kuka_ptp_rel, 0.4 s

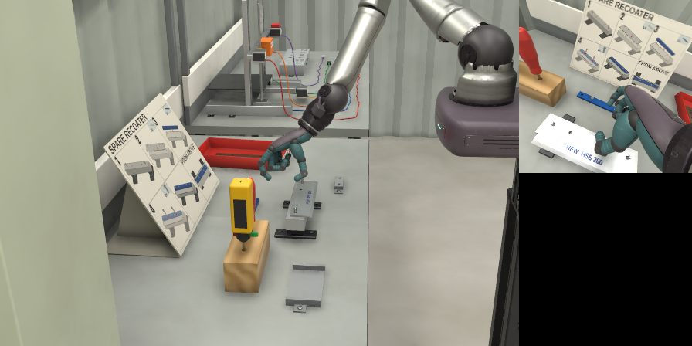R joints 51 67 44 117 7 -18 -38, 514 19 104, 1 37 -93, 100 1 1, 36, tips 15 11 113, 15 82 113, 6 44 73, -10 40 62, -21 39 57. Torso joints 864. Base. Camera 330 1484 752, 15 -91 -39, -99 -15 -3

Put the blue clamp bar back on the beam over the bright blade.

PTP_REL {A1 -21.32, A2 1.93, A3 -13.61, A4 -11.89, A5 12.59, A6 -5.63, A7 -4.36}
GRIP(36.6)
SET_ring({ring_x 0.1, ring_y -0.3, ring_z 2.8})
SET_little({little_x -0.1, little_y 0.7, little_z 1.1})
